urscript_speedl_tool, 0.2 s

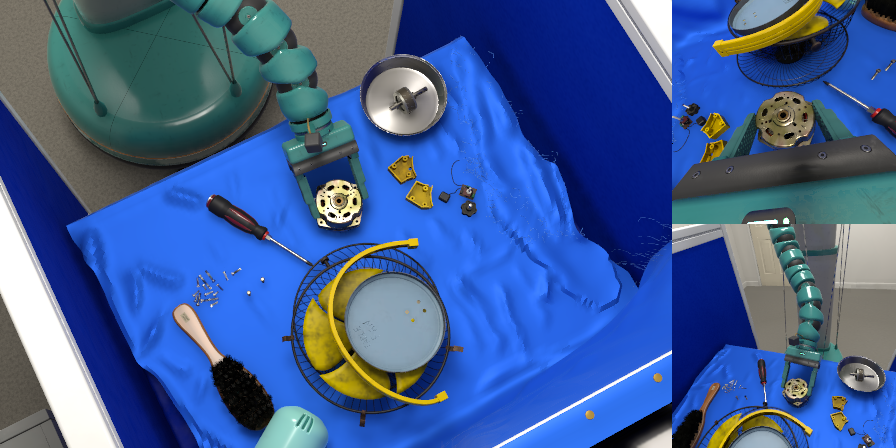R 40 1581 480, 32 58 -75, -92 0 -40, 76. Camera 1638, 2 96 27, 100 -2 0

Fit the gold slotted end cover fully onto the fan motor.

speedl(in_tool([0.002, 0.000, -0.003, 0.00, 0.00, 0.00]), a=5)
rq_move(35)
